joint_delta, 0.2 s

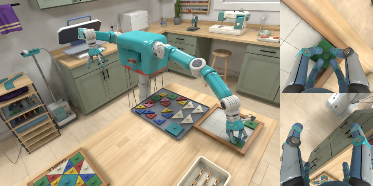R joints 106 35 -69 89 109 -98 -11, 417 -40 297, 0 0 -100, 0 100 0, 126, tips 0 -73 123, 72 0 123, 0 72 123, -72 0 123. L joints 14 87 -43 30 -77 54 34, 210 923 38, 3 38 -92, 6 92 38, 24, tips 0 20 123, 20 0 123, 0 -17 121, -20 0 123. Torso joints 515. Base. Camera 922 1034 766, -53 -64 -56, -73 68 -10

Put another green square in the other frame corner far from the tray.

L492511501515505502507514t500500500i500500500m500485505r499500500 B500500500
